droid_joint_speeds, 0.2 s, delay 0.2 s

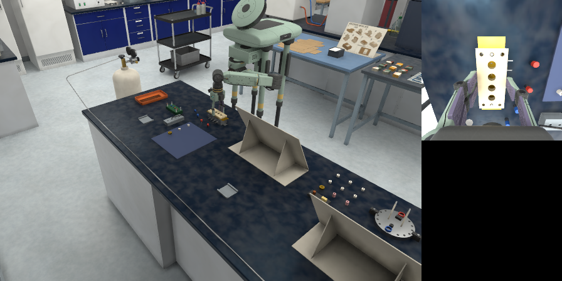R joints -91 98 75 128 74 96 51, 552 153 66, 0 0 -100, 100 -2 0, 55. Torso joints 610. Base. Camera 1719 1460 1027, -54 -63 -56, -76 65 0

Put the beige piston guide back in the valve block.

[0.00, 0.00, 0.00, 0.00, 0.00, 0.00, 0.00, 0.62, 0.000, 0.000, 0.000, 0.00]
